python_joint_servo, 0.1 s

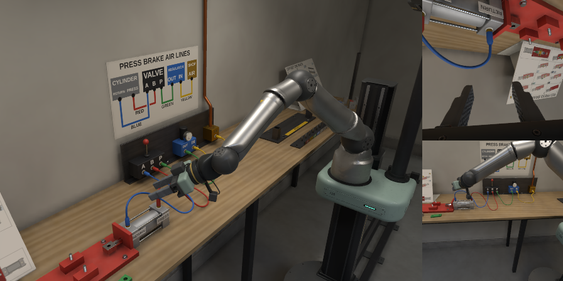R joints 30 47 21 77 -97 42 -75, 746 -345 1053, 50 -72 -48, 82 57 0, 50. Torso joints 526. Camera 1304 294 1598, -71 -56 -42, -62 78 2
arm.servo_j([0.526, 0.818, 0.372, 1.338, -1.697, 0.738, -1.315])
arm.gripper.move(0.050)
torso.move(0.526)

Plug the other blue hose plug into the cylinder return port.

arm.servo_j([0.526, 0.795, 0.376, 1.348, -1.672, 0.744, -1.336])
